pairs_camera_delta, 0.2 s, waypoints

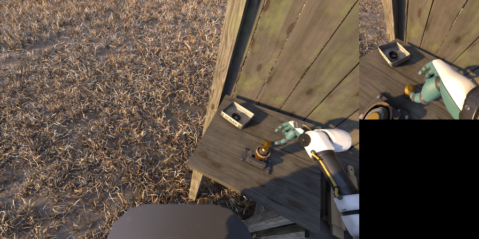R 451 76 740, -35 47 81, 35 -73 58, 38, tips 15 10 124, 15 83 126, 7 44 74, -10 40 66, -21 39 60. Base. Camera 737, 0 -63 -78

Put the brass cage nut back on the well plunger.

position x=-1 y=+9 z=+6 rotation rx=-0.5 ry=-2.2 rz=-6.6 thumb thumb_x=+0 thumb_y=+0 thumb_z=+0 index index_x=+0 index_y=+1 index_z=+0 middle middle_x=+0 middle_y=+0 middle_z=-1 ring ring_x=+0 ring_y=+0 ring_z=-1 little little_x=+0 little_y=+0 little_z=+0 | base forward=+0 left=+0 turn_left=+0.0
